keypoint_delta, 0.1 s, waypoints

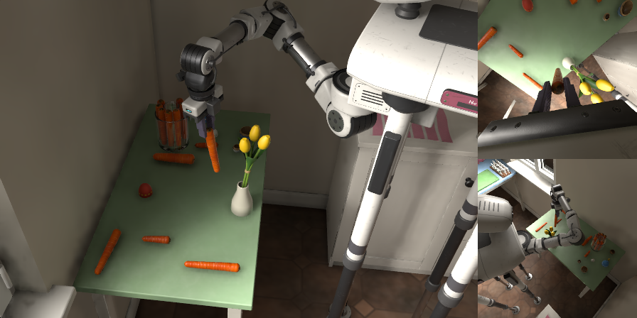R -64 807 1024, 8 99 8, 57 -11 82, 24. Base. Camera 1161, 2 67 75, 100 -3 0

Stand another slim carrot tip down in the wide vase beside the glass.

R491499534492499513492500499 B500500500
